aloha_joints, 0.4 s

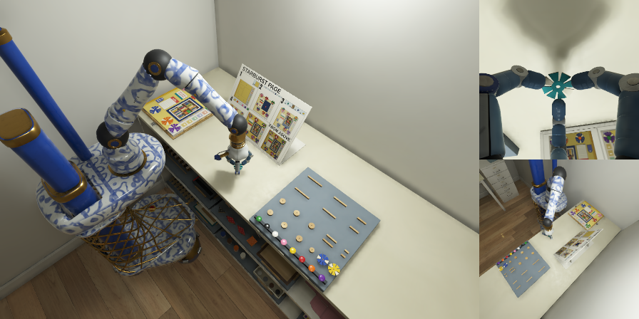R joints 20 38 -32 101 26 48 -109, 401 -328 54, 0 -1 -100, 71 70 0, 34, tips 0 -26 132, 21 12 133, -21 12 132. Torso joints 488. Base. Camera -64 -835 983, 42 45 -79, 73 -68 0
[0.346, 0.660, -0.561, 1.768, 0.449, 0.837, -1.897, 0.24, 0.000, -0.026, 0.132, 0.021, 0.012, 0.133, -0.021, 0.012, 0.132, 0.488, 0.000, 0.000, 0.000]

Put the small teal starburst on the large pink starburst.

[0.096, 0.576, -0.575, 1.920, 0.436, 0.773, -1.698, 0.21, 0.000, -0.025, 0.132, 0.019, 0.011, 0.131, -0.019, 0.011, 0.131, 0.488, 0.000, 0.000, 0.000]
